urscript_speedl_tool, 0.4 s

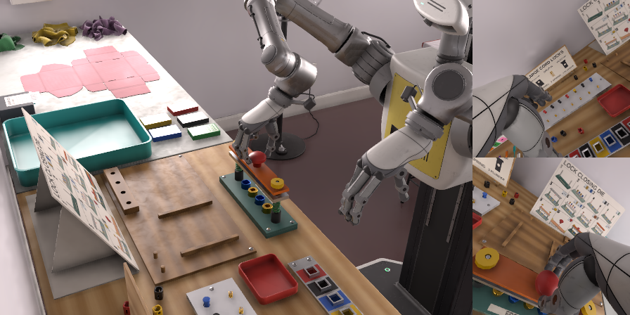R 55 737 1197, 1 100 0, -94 1 -33, 38, tips 14 23 134, 25 77 135, 7 77 135, -11 43 68. L 248 586 795, 0 100 0, 90 0 44, 104, tips 9 10 133, 25 -112 135, 7 -113 135, -11 -113 131. Base. Camera 882, 0 53 85, 100 0 0

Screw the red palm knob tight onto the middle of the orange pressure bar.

speedl(in_tool([0.001, 0.002, 0.000, -0.01, 0.00, 1.56]), a=5) # right
rq_move(203) # right
set_thumb([0.001, 0.004, -0.002]) # right
set_index([0.000, -0.008, -0.001]) # right
set_middle([-0.001, -0.005, 0.000]) # right
set_ring([0.000, 0.001, -0.011]) # right
speedl(in_tool([-0.002, -0.001, 0.001, 0.00, 0.00, 0.00]), a=5) # left
rq_move(0) # left
set_thumb([0.000, 0.000, 0.000]) # left
set_index([0.000, 0.000, 0.000]) # left
set_middle([0.000, 0.000, 0.000]) # left
set_ring([0.000, 0.000, 0.000]) # left
set_base([0.000, 0.000, 0.000])
